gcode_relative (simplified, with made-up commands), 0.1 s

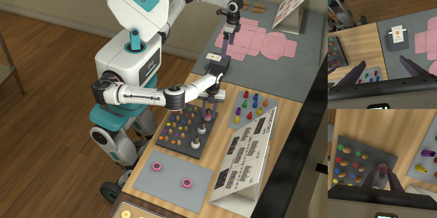R 432 104 48, 0 0 -100, 97 26 0, 40. L 390 459 232, 0 0 -100, 0 100 0, 128. Base. Camera 698 -1017 1223, -30 64 -71, 90 44 2

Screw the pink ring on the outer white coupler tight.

T1 G91 G1 X-0.3 Y0.3 Z-0.1 A0.0 B-0.1 C-10.3 S34.2
